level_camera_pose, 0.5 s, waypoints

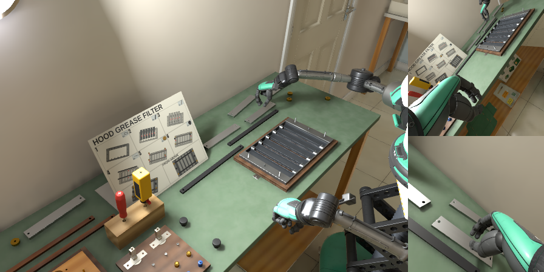R 290 928 1421, -3 100 3, -78 -4 62, 8, tips 14 35 124, 24 58 125, 7 59 126, -10 40 66, -22 39 59. L 256 836 637, 0 100 0, 41 0 -91, 8, tips 15 -35 124, 24 -58 125, 6 -59 125, -10 -40 66, -22 -39 59. Base. Camera 991, 1 62 78, 100 -1 0
R573732605497600503422496562008t500500500i500500500m500500500r500500500l500500500 L564709409500600500541500409008t500500500i500500500m500500500r500500500l500500500 B500500500

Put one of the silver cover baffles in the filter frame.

R572737607497600504423495564007i500499500m500501500r500500499 Li501500500
